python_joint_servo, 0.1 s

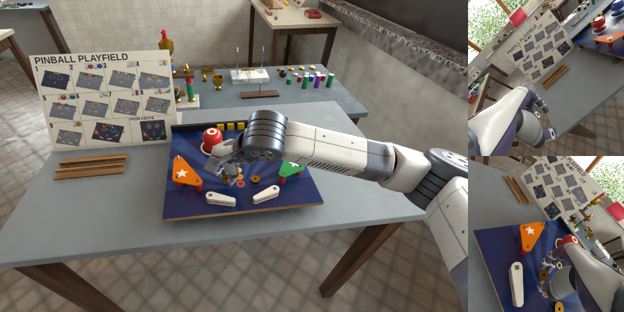R joints 70 35 -73 115 50 -76 47, 520 -38 882, 0 0 -100, 87 50 0, 17, tips 15 30 124, 24 62 126, 7 62 125, -10 42 57, -22 42 52. L joints -34 70 65 127 84 -87 13, 379 443 1007, 0 0 -100, -99 10 0, 18, tips 15 -24 124, 15 -70 125, 6 -44 74, -10 -40 66, -21 -39 59. Torso joints 615. Base. Head -7 44. Camera 132 -10 1330, 72 -9 -69, -12 -99 0
right.servo_j([1.213, 0.610, -1.274, 2.008, 0.872, -1.318, 0.822])
right.gripper.move(0.017)
right.move_thumb(0.015, 0.030, 0.124)
right.move_index(0.024, 0.062, 0.126)
right.move_middle(0.007, 0.062, 0.125)
right.move_ring(-0.010, 0.042, 0.057)
right.move_little(-0.022, 0.042, 0.052)
left.servo_j([-0.600, 1.220, 1.136, 2.216, 1.463, -1.518, 0.235])
left.gripper.move(0.018)
left.move_thumb(0.015, -0.024, 0.124)
left.move_index(0.015, -0.070, 0.125)
left.move_middle(0.006, -0.044, 0.074)
left.move_ring(-0.010, -0.040, 0.066)
left.move_little(-0.021, -0.039, 0.059)
torso.move(0.615)
base.move(0.000, 0.000, 0.000)
head.move(-0.123, 0.764)

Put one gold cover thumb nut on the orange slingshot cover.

right.servo_j([1.295, 0.532, -1.232, 1.932, 0.961, -1.369, 0.774])
right.gripper.move(0.002)
right.move_thumb(0.018, 0.048, 0.119)
right.move_index(0.022, 0.050, 0.123)
right.move_middle(0.006, 0.055, 0.122)
right.move_ring(-0.011, 0.042, 0.056)
right.move_little(-0.022, 0.042, 0.051)
left.servo_j([-0.601, 1.220, 1.135, 2.214, 1.463, -1.517, 0.233])
head.move(-0.125, 0.763)
